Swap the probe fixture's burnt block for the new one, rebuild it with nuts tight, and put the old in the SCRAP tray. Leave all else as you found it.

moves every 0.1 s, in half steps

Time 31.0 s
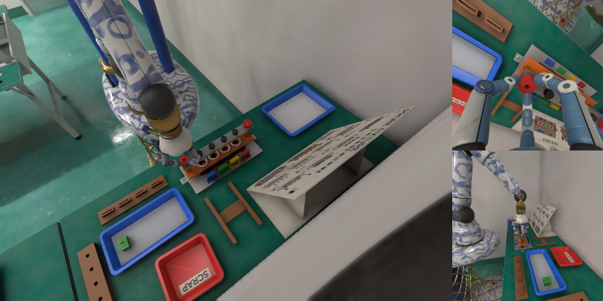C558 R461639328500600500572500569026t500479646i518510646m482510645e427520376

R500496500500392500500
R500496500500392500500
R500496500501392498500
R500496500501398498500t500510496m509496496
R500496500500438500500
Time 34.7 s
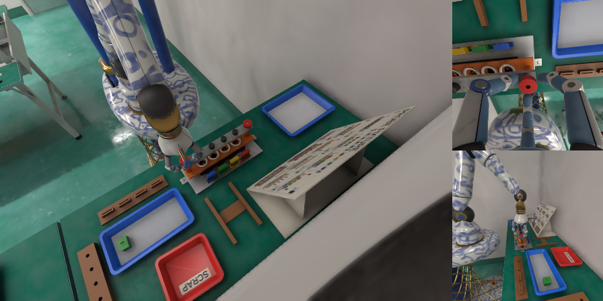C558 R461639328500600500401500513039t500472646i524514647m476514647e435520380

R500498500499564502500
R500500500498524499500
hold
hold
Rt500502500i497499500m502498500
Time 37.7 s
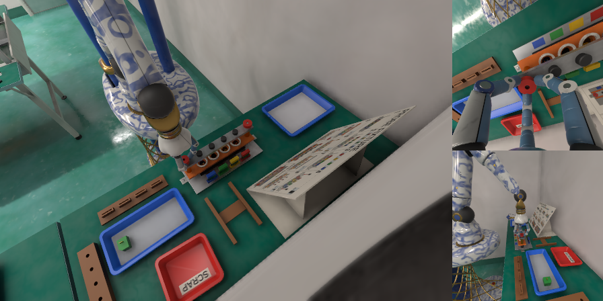C558 R461639328500600500597500474026t500479645i518510646m482510646e429520378

R499496502500392500500
R500496500500392500500
R500496500501392498500i489492494m512496494
R500496500501392498500
R500496500500392500500
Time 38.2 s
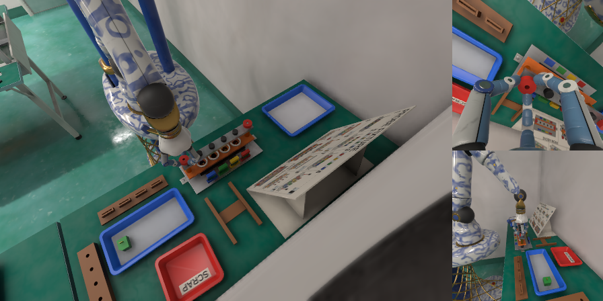C558 R461638328500600500572500569026t500478645i519509646m483510645e427520377

R499498502500392500500
R500500500500392500500
R500500500500392500500
R500498500501398498500
R500496500501438498500t500509496i488494494m510495495
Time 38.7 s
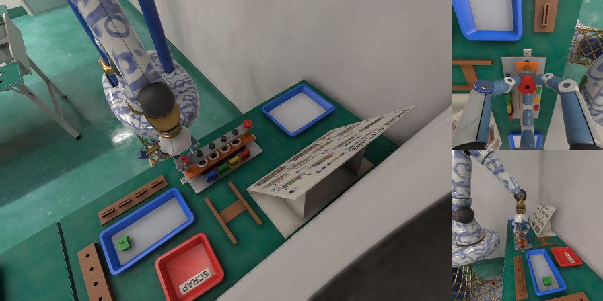C558 R461638328500600500485500599026t500478645i519509646m483510645e425520375

R500494500500478500500
R500494500t500507498i489495496m508496497
Rt500505498i491496496m506497498
hold
hold
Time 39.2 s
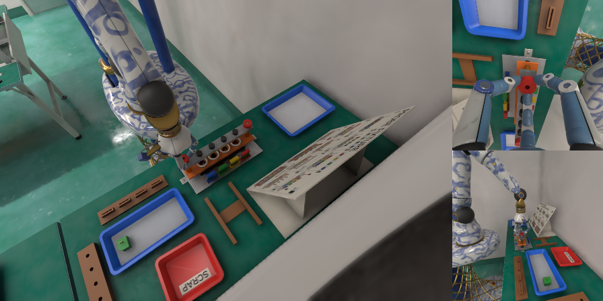C558 R461637328500600500481500598026t500479645i519510646m482510646e425520376

R502482501500502500500i492495496
R510464503500508500500
R536458512500530500500
R565464521500552500500
R582480526500568500500t500506498m508496497
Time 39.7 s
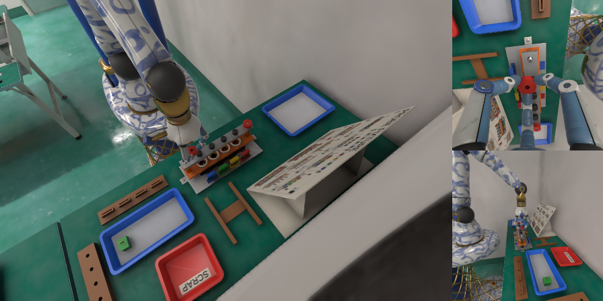C558 R471629331500600500509500600026t500478645i519510646m482510646e426518380

R590500528500576500500t500507498i490495496m509495496
R594510529500578500500t500508497i488494495m510494495
R593514531500578500500t500509496i488493494m511494494
R593514531500580500500
R592514529500580500500m511495495
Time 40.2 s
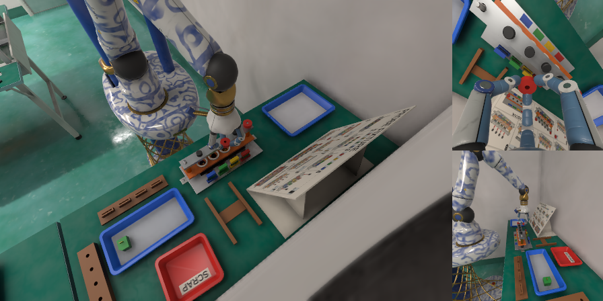C558 R496632339499600500574501567025t500479645i518510646m482510645e438522374

R592514529501580498500
R591514530501580498500
R591514530498578499500
R593516531498578499500
R594516529499578498500
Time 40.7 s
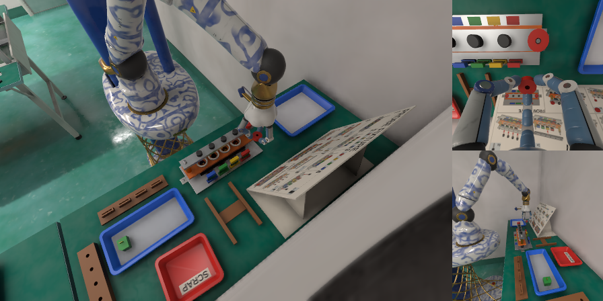C558 R522636347499600500600501499025t500479645i518510646m482510645e455530372

R592520529499578498500
R589528530501578498500
R590536528501576498500
R584548526498572499500
R572560523498564499500
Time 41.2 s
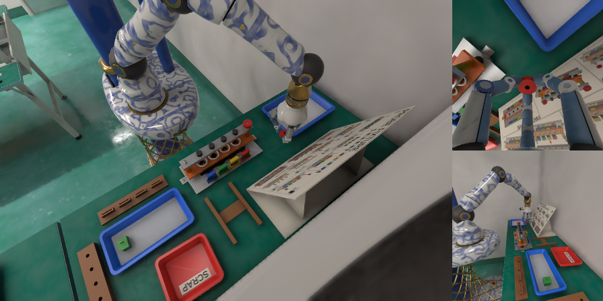C558 R546646355499600500576501435025t500479645i518510646m482510645e476544376

R550574514499544498500
R529580506499526498500
R514568502499512498500
R502550501
R498532499
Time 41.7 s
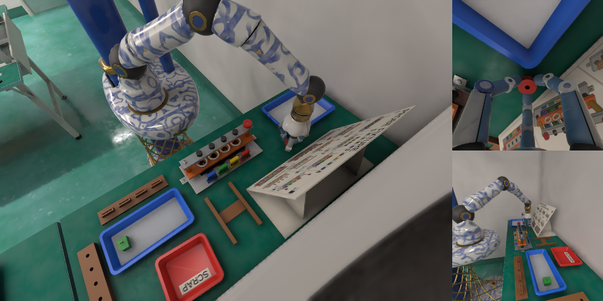C558 R552663357499600500564500423025t500479645i518510646m482510645e486557377

R499520498501500498500t500507497i490495495m508495496
R498510499t500505498i492497497m506496497
hold
R500500500
hold
Rt500504499i494496498m506497498
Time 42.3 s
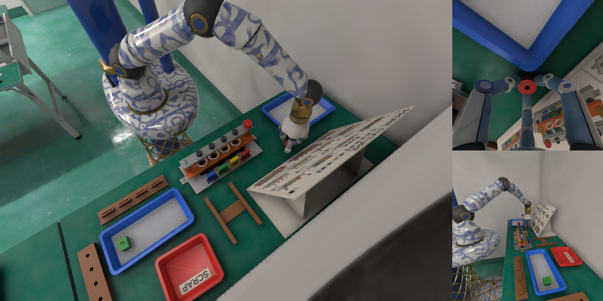C558 R552665356500600500564500423026t500479646i518511646m481510646e487558377

Rt500501499i498499499m502499499
R500498500t500499500i501500500m499500500
Rt500499500i501501500m499501500
R500494500t500498500i501501500m498501500
R500482500t500498500i502501500m498501500
R498464499t500495500i505503500m496503500
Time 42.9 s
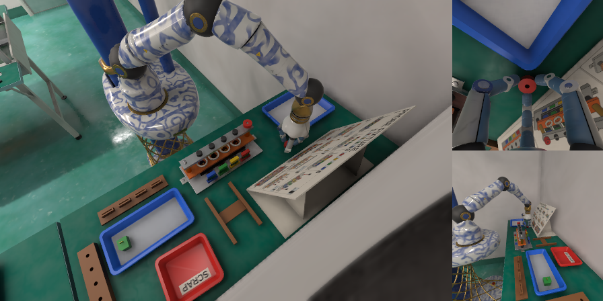C558 R552663356500600500564500423031t500476646i520512646m479511646e486557377

R498442499i505503500m496503500
R500420500500502500500t500496500
R494408500500508500500t500498501m498502501
R485408502500520500500t500498501i501501501
R469420506499542502500
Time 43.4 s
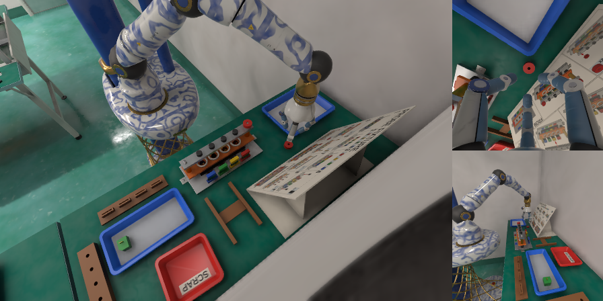C558 R550642357501600500558499418042t500471647i525515646m475514647e479546380

R454438508501562502500i501500500
R446460507501572502500
R443476509499576502500
R445488509499576502500
R443492509499576502500
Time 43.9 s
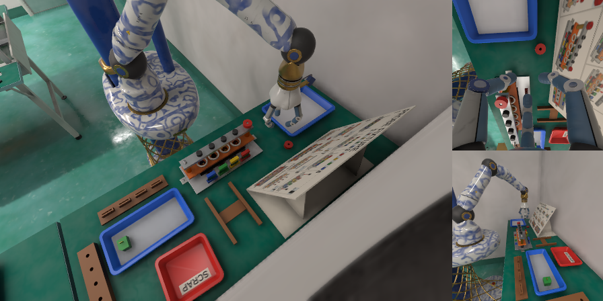C558 R536632359501600500495500400043t500470647i526515646m475515647e468534387

R443498509499576502500
R445500509499576502500
R445500509499576502500
R445500509499576502500
R447500510499572502500
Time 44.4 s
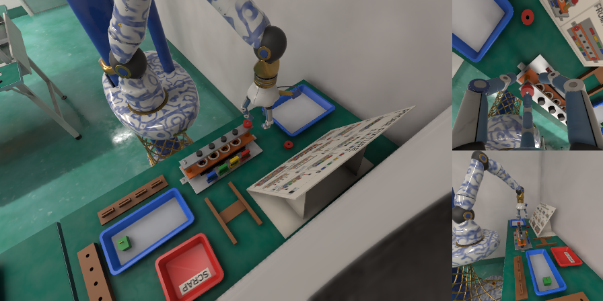C558 R521632362501600500430500428043t500470647i526515646m475515647e458527393

R452502509499564502500
R463500506499550502500
R476500504500534500500
R489500501502516501500
hold
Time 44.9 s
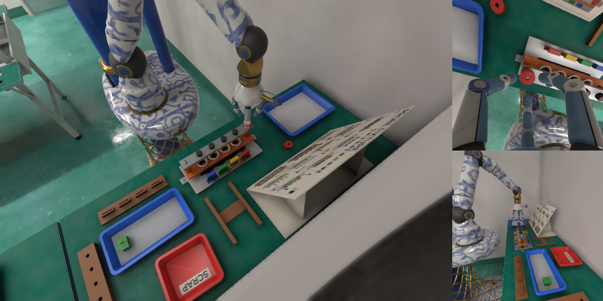C558 R512632363501600500408501462043t500470647i526515646m475515647e453524395

R500500500499500502500
hold
hold
R500504500500508500500
R500512500500518500500
